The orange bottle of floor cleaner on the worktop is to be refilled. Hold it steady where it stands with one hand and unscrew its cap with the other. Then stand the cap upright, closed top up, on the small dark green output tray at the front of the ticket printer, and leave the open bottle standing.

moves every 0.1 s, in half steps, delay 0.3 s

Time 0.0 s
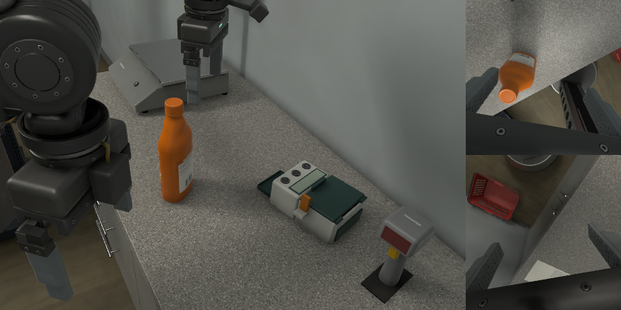C539 R467593316500600500528500596110e417507270 L492593407500600500472500404110e442518447

hold
R500500504502502500500 L500498500500506500500
R499502508504506498500 L498498502500516500500
R501506518510514499500 L496498504500534500500
R502508528514522499500 L493496508500552500497
R501512540522530498500 L491494509500572500500
R502514552526536498500 L489492513500586500500
R502516562534542500500 L487492513500594500500
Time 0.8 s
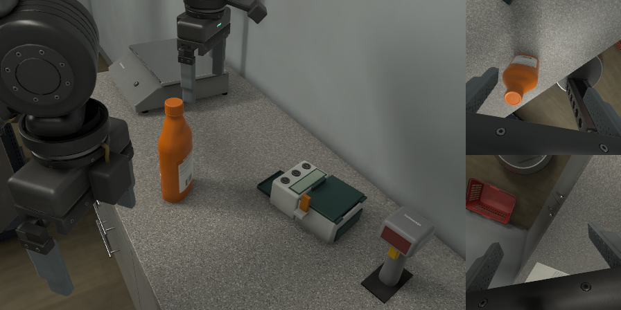C539 R467594320501600506537494593110e419509267 L491593408500600500452500412107e441518447

R503518572540548503500 L487492515500598500497
R502520578544550507500 L487492513500600500500
R504520583547548511500 L489492513502600500500
R504520584547546513500 L489492513502600500500
R504520584549544515500e556560480 L489492515500598500497
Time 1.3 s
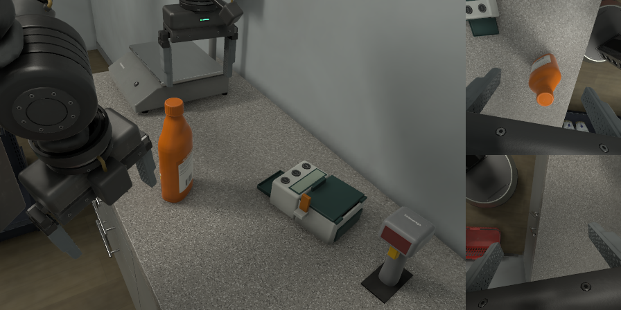C539 R467599336507594533568471568110e430518257 L488591411500600499403500474104e435517448

R502518582549540517500 L487492515500598500500
R502518582549536519500 L487492515500598500500
R502516582549532519500 L487492513500598500500e482500505
R502518580551530522500 L489492513500600500496
R502518580551526522500 L489492513500600500500
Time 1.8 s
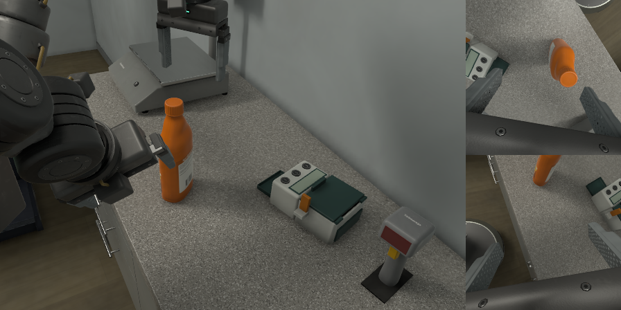C539 R468603357513575565590464523110e445533252 L485589415500600500418500557101e430515449

R502516580551522522500 L489492515500600500500
R502516578551516520500e553618522 L487492515500600500500
R502516578549514517500e546626527 L487492515500598500497
R501516576547510515500 L487492513500600500500
R501516574545508513500 L487492513500598500500e484498503
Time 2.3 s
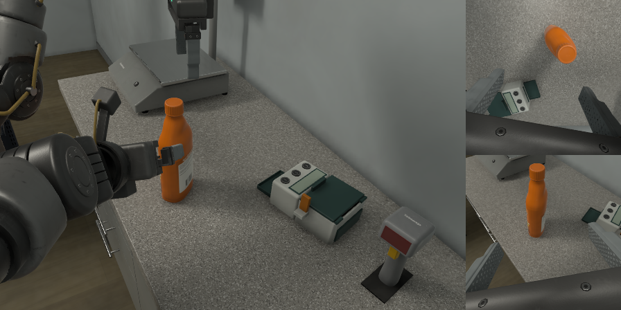C539 R469607377518544588597480490110e459559256 L483587419500600500491500600097e425514449

R503520570541504511500 L489492513500598500500e487502507
R503524564535502509500 L489492515500600500497e486500505
R504526558528502504500 L487494515500600500500e482496501
R502528552522502500500 L487492515500600500500e480494497
R503530544516500499500 L485492513500600500500
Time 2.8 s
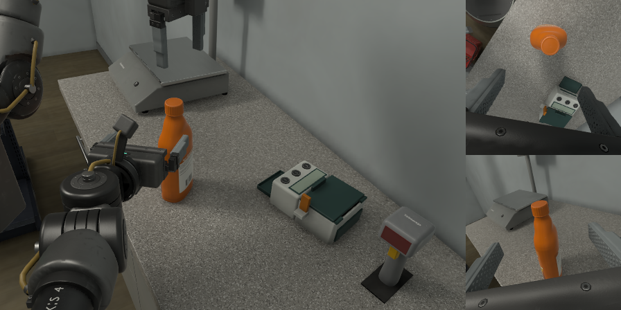C539 R470612396520512597598497480110e466593266 L480585422500600500570500572091e420514450

R503528536 L487492513500598500500
R504524526504500500500 L489492511500590500500e488500503
R505522520 L491494509500580500497e492502505
R503518516 L493496508500564500500
R501512510 L496496506500542500500
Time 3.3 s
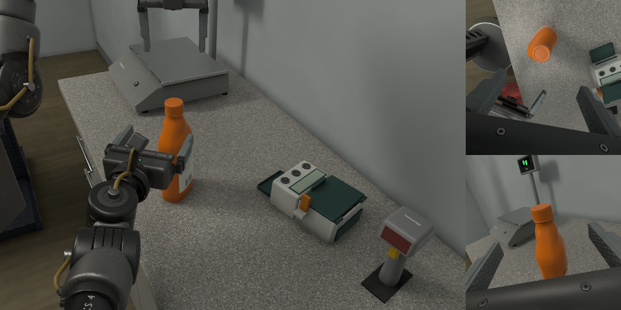C539 R471619406521501598598500479110e464609276 L476583426500600500600500495091e415513450

R500506504 L496496504500524500500
hold
hold
hold
hold
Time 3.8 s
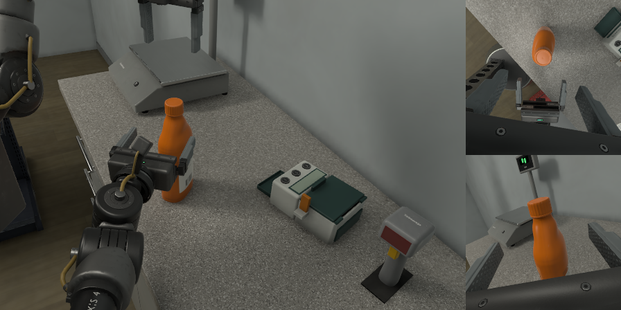C539 R471622409521500598598500479110e463612278 L475583427500600499592500461088e414513450

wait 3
R500502500 L500502498
R500510500e500510500 L500510500e500512500
R500526500e500526500 L500526500e500528500
R500542500e500542500 L500542500e500542500
R500554500e498552500 L500554498e502548504
R500554498e498552500 L500554500e504548506
R500548498e498548500 L500548500e502546504
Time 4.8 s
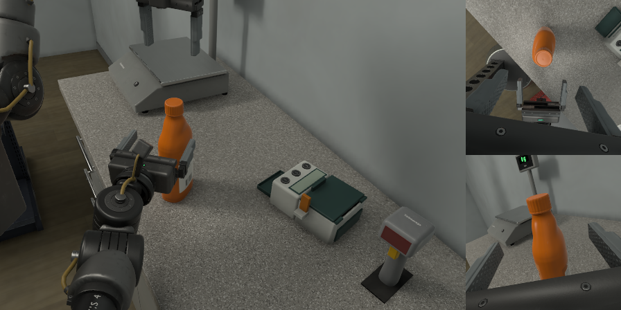C539 R471626409521500598598500479110e463616279 L475586427500600500592500462088e414517450

R500542500e500544500 L500544500e500544500
R498542500e500544500 L498542498e500544498
R498534500e502538500 L498534500e496540494
R500520500e502522498 L500518500e497528492
hold
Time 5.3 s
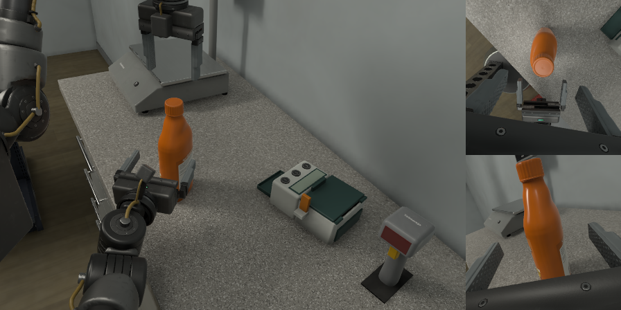C539 R472638409521500598598500479110e463629279 L475599427500600500592500462088e414529451

hold
hold
hold
hold
R502500504500500500497 L500508500500506500496
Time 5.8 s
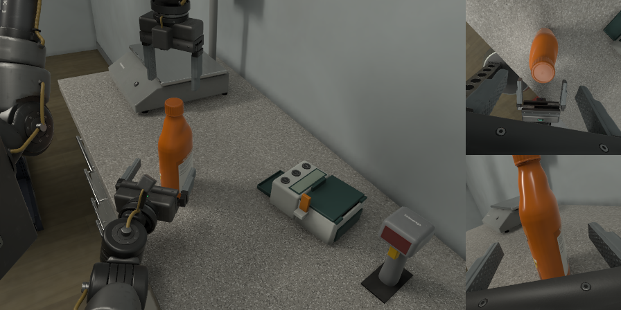C539 R472642409521500598598500479110e463631278 L475602427500600500592500462088e414533450

R501500512500500500492 L500514498500512500492
R502500524 L498524498500522500492
R506500534500500500492 L500532500500532500492
R509500541 L500538502500536500492
R509500543500500500494 L500536500500534500492
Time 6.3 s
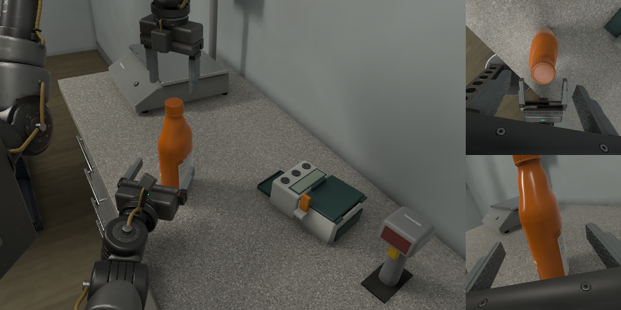C539 R472642411521500598598500479102e463632281 L475605427500600500589500454076e414534451

R506500528e492514528 L498522498500522500500
Re491528507 L500508498
R500500500500500500496e490538497 L500502498500502498495
R502498506e491526507 L500512498500508498500
R503500518e493512520 L498524498500514500500
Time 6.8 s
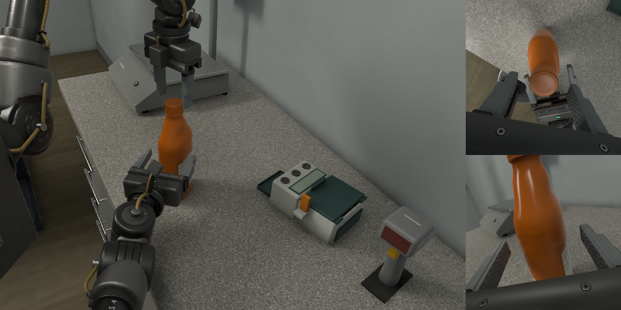C539 R473642420521500598598500479090e461634288 L475612427500600500576500435064e416536454

R502500522e493508518 L500528502500512500500
R503502514 L500520502
L500510500
hold
hold
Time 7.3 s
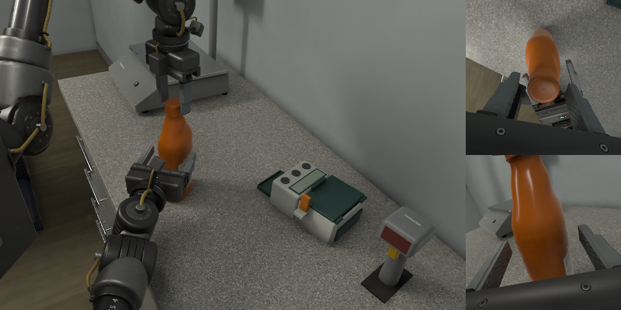C539 R474642423520500598598500480086e459639291 L476617427500600500571500430059e418539457

R500500500500500500492 L500500500500500500492
L500500500
L500500500500500500492
R500498498500500500492
L498498498500500500492
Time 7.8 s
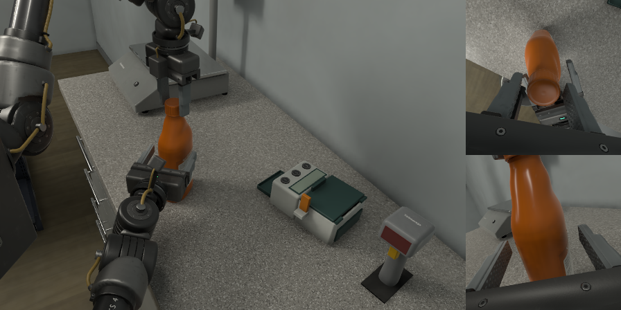C539 R474642423520500598598500480078e459639291 L475617427500600500571500430051e418539457

R500500500500500500492
L500500500500500500492
R500500500500500500492
hold
R502500498500502500492
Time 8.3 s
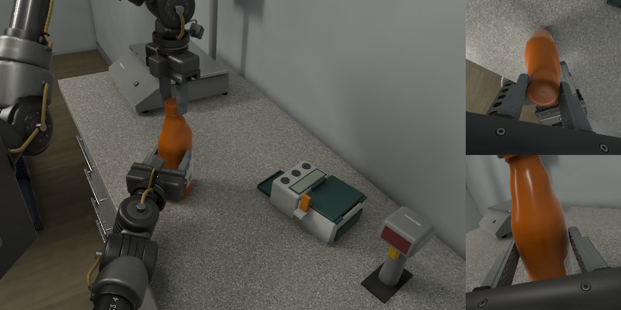C539 R474642423520500598598500480062e459639291 L475617427501600500571500430038e418539457

hold
R502500498500500500492
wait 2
L498500500500482502500
L498500500500458502500
L498500498500426500500
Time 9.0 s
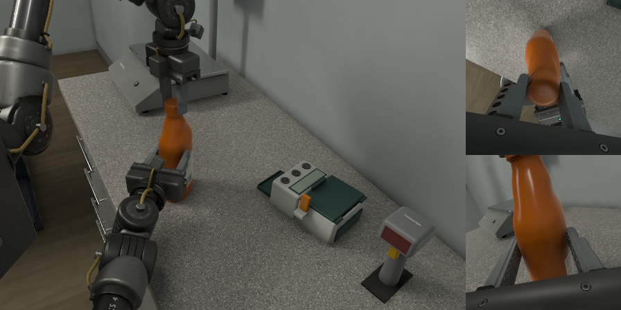C539 R474642423520500598598500480057e459639291 L476617427501600500572499430038e418539457

L500500498500396500500
L500500498498380500500
L500500498498376500500
L500500498498380500500
L500500498498382500500
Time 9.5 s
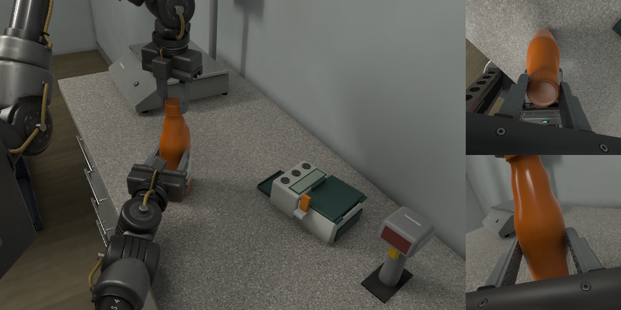C539 R474642422518500598598500482056e459639291 L475617427500600501597500476038e419539457

L500500498498382500500
L500500496498382500500
L500502496498382500500
L500502496498382500500
L500502498498384500500
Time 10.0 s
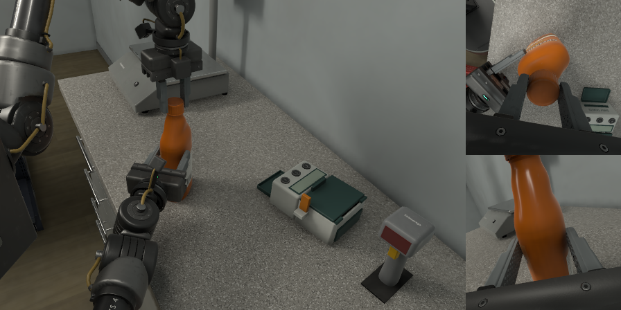C539 R474642423520501598598500480056e459639291 L475617427500600500570499571038e419540458

L500502498498384500500
L500502498498382500500
L500502498498382500500
L500502498498382500500
L500502498498382500500
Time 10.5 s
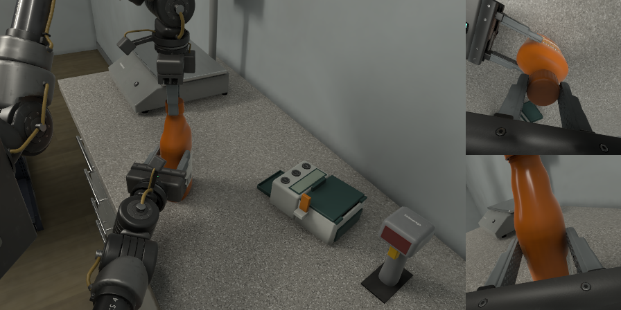C539 R474642423520501598598500480056e459638291 L475617427500600501477499597038e419540458

L500502498500382500500
L500504498500382500500
L500504500500382500500
L500504500498382500500
L500504500498382500500
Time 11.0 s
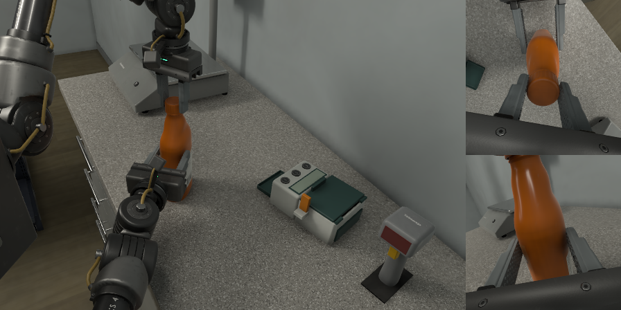C539 R474642423520501598598500480056e459638291 L475617427500600500405500531038e420541459

L500504500500382500500
L500504500500384500500
L500504500500384500500
L500506500500382500500
L500504500500390500500
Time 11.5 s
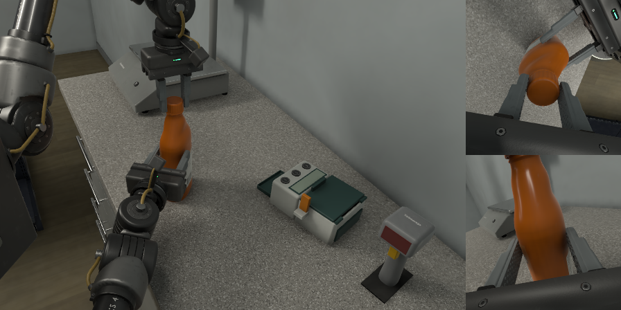C539 R474642423520501598598500480056e459638291 L475617427500600500423500436038e420541460

L498496500500426500500
L498484498
L498468498
L498456498
L498458498
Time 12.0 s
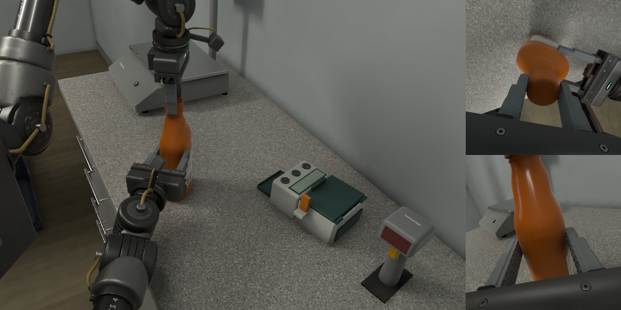C539 R474642423520501598598500480056e459638291 L476616427501600500495500400038e420541459

L500470500
L500486500
hold
L500498500
hold
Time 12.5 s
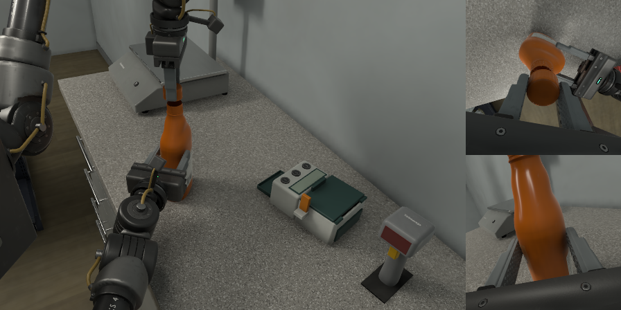C539 R474642423520501598598500480056e459638291 L475608427500600500495500400038e417537455

hold
R500500500502500500538 L512500501500502500500
R498500500502500500540 L528502502500506500500
R500500500502500500540 L550504506500514500500
R500500496500500500535 L572504507500520500500
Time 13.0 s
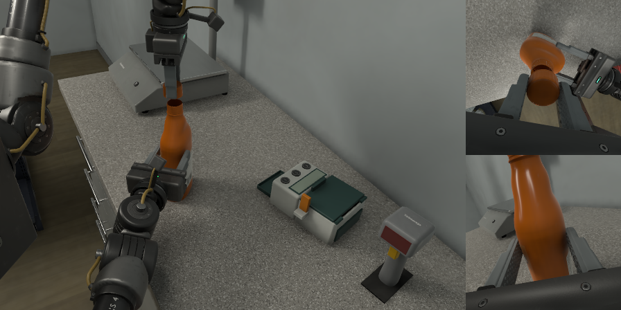C539 R474642423520501598598500480056e459639291 L475607427500600500495500400038e418537455

R499500486 L594506509500526500500
R494498472500500500508 L606510507500530500500
R490494447 L608522508500534498500
R487490427 L602538507500534498500e588520476
R484486417 L592556506500532498500e589538492
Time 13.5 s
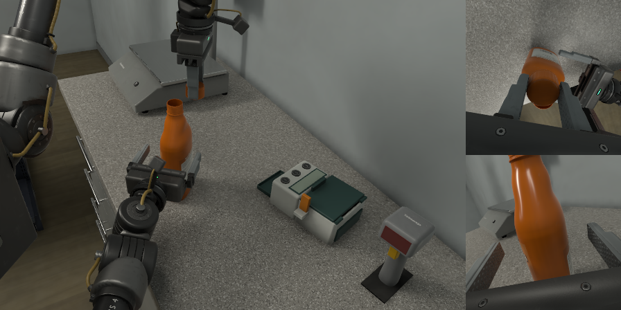C539 R474642421520500598598500480110e459639289 L492608429499600500480500402038e433535447

R483484423 L582572508500532498500e584546498
R486486439 L578584507500532498500e582556504
R491490459 L576588507500532498500e578558500
R495494480 L574592507500532498500
L572590507500530498500
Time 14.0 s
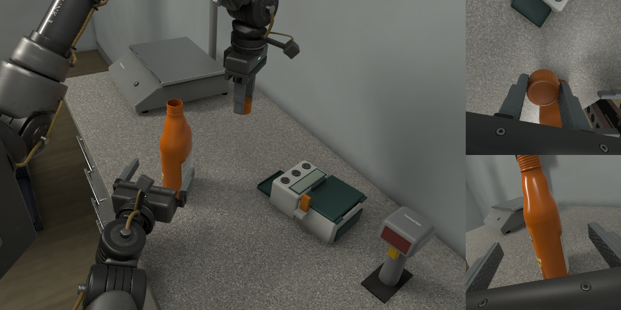C539 R470639403521500598598500479110e462638271 L515621431499600500453500412038e455544443

L564580505500528498500
R498500500 L554566504500524498500
L540546503500518498500
L526530502500510498500
L512514499
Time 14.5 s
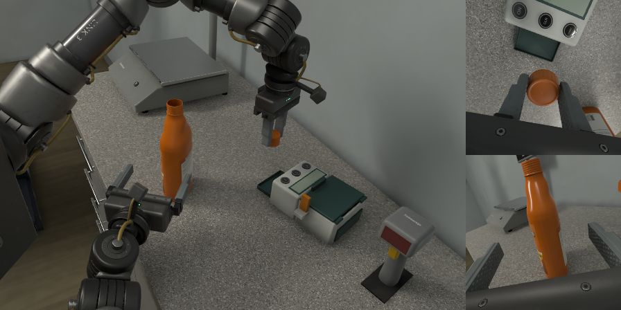C539 R470638400520500598598500480110e462637268 L533643433500600500432500427038e472556439

L502504498500502500500
hold
hold
hold
L500512500
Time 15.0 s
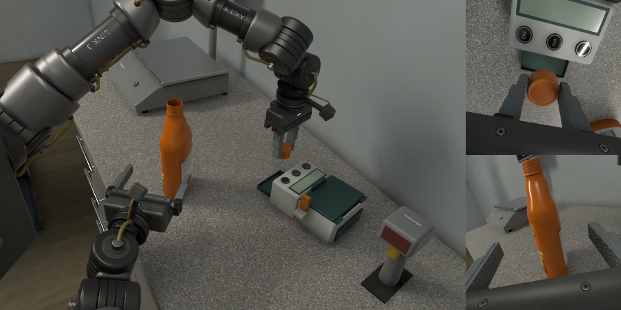C539 R469638400520500598598500480110e462638268 L538648433500600500427500432038e475559438

L498526498
L498550498
L498568498
L498578500
L500576500
L500562500
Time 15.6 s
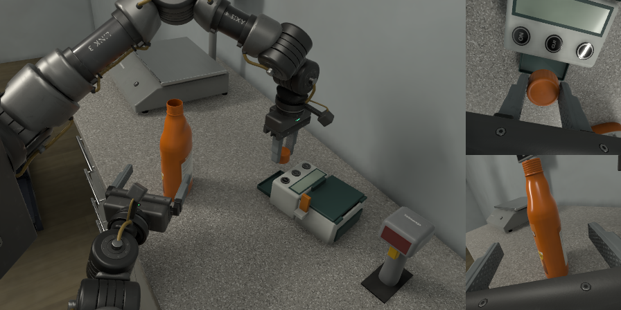C539 R469638400520500598598500480110e462638268 L538655433500600501427500432038e477563439

L498548500
L498528498
L498514498
hold
hold
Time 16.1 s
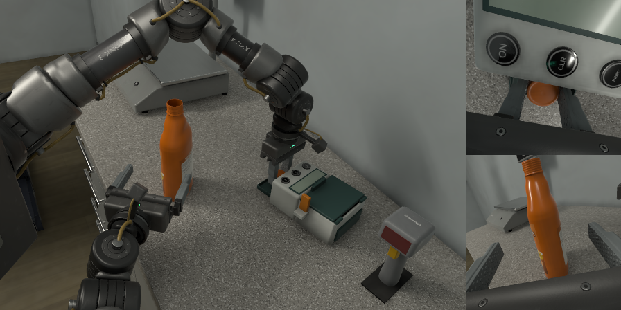C539 R470638400520500598598500480110e462638268 L537671433500600500427500432038e481571441

L500500500
hold
hold
L500500500500500500512
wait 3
L500492500
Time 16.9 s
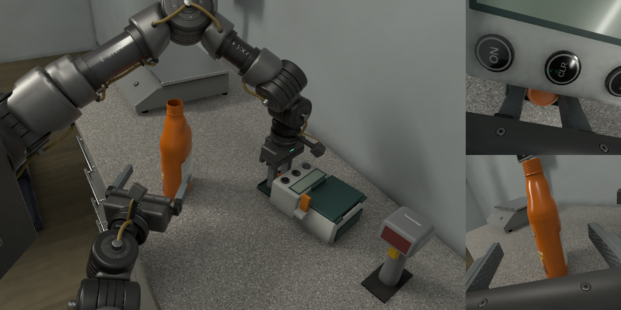C539 R469638400520500598598500480110e462638268 L537672433500600500427500432048e481572441

L500482500
L500460500500500500506
L498436500
L498412498500500500515
L498400498
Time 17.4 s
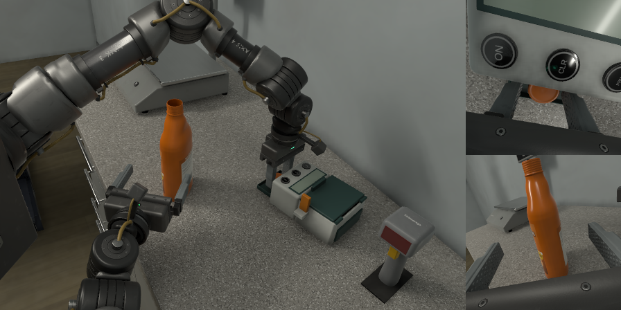C539 R470638400520500598598500480110e462638268 L538669433500600500427500432056e480570441

L500406498500500500507
L500428500
L500456500
L500482500
hold
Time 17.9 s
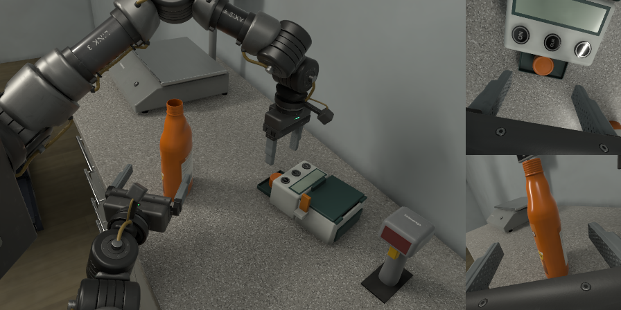C539 R469638400520500598598500480110e462638268 L537647433500600500427500432077e475558438

hold
hold
hold
hold
hold
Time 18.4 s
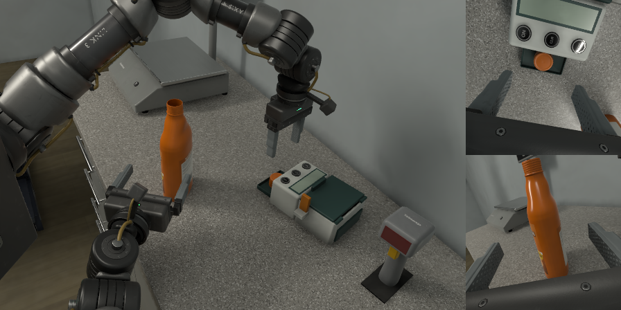C539 R469638400520500598598500480110e462638268 L537645433500600500427500432077e474557437

hold
hold
hold
hold
hold
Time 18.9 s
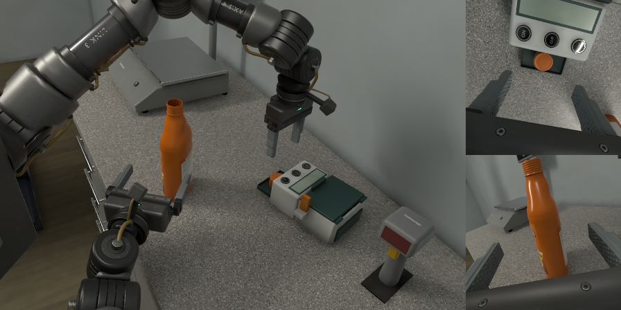C539 R469638400520500598598500480110e462638268 L537645433500600500427500432077e474557437

done
